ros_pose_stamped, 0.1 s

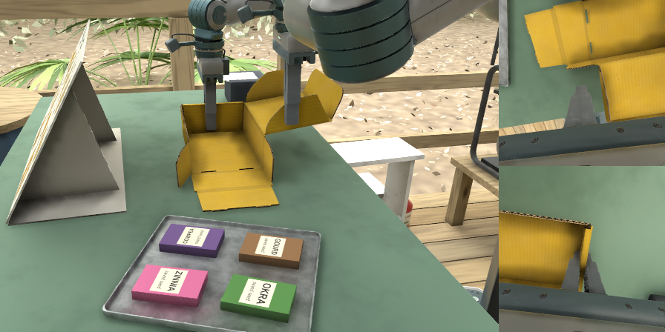R 682 -53 25, 0 -1 -100, 32 -95 1, 9. L 478 154 124, -3 -2 -100, 30 -95 1, 0. Base. Camera 439 1044 434, 12 -90 -42, -99 -14 1
right_pose: {position: {x: 0.6824, y: -0.0533, z: 0.0251}, orientation: {x: 0.987, y: 0.163, z: 0.002, w: 0.004}}
right_gripper: {position: 0.0089}
left_pose: {position: {x: 0.4781, y: 0.1545, z: 0.1245}, orientation: {x: 0.988, y: 0.153, z: -0.016, w: 0.006}}
left_gripper: {position: 0.0000}
base: {forward: 0.0000, left: 0.0000, turn_left: 0.000}

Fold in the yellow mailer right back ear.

right_pose: {position: {x: 0.6793, y: -0.0532, z: 0.0153}, orientation: {x: 0.987, y: 0.161, z: -0.002, w: 0.004}}
right_gripper: {position: 0.0042}
left_pose: {position: {x: 0.4942, y: 0.1728, z: 0.0796}, orientation: {x: 0.988, y: 0.153, z: -0.007, w: 0.002}}
base: {forward: 0.0000, left: 0.0001, turn_left: 0.000}
